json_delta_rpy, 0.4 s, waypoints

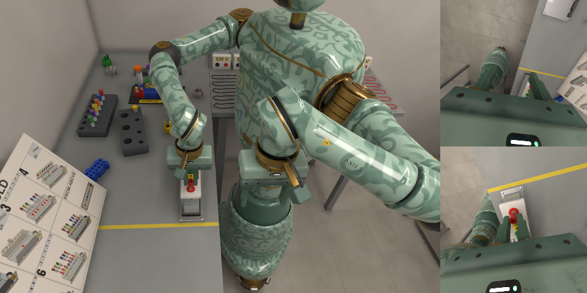R 413 103 151, -1 0 -100, 89 -45 -1, 15. L 362 332 328, -1 0 -100, 90 -43 -1, 68. Base. Camera 619 559 805, -38 -59 -72, -87 50 5

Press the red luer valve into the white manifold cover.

{"right": {"position": {"x": -0.1, "y": -1.7, "z": -6.6}, "rotation": {"roll": 0.5, "pitch": -0.4, "yaw": 0.6}, "grip": 0.00}, "left": {"position": {"x": 0.4, "y": -0.1, "z": 0.4}, "rotation": {"roll": -0.7, "pitch": 0.3, "yaw": 0.0}}, "base": {"forward": -0.3, "left": 0.0, "turn_left": -0.1}}
